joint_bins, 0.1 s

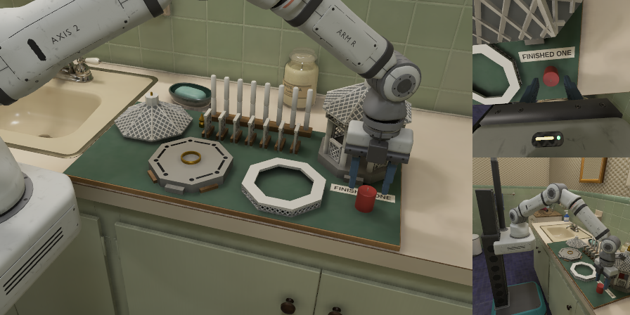R joints 58 57 70 0 52 -60, 421 -570 872, 0 0 -100, 5 -100 1, 50. Torso joints 534. Base. Camera -342 -561 1413, 78 27 -56, 34 -94 2

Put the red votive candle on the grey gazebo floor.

128 130 128 128 126 128 75 128 128 128 128
